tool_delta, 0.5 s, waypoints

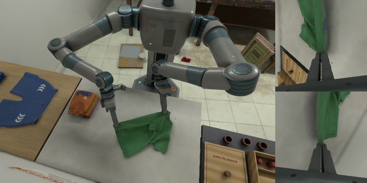R -134 767 263, 15 82 -56, 21 -58 -79, 4. L 139 768 338, 15 82 -56, -21 58 79, 4. Base. Camera 875, -2 85 52, 100 2 0

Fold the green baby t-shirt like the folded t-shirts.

R494402510500500500501 L506598510500501500501 B500500500
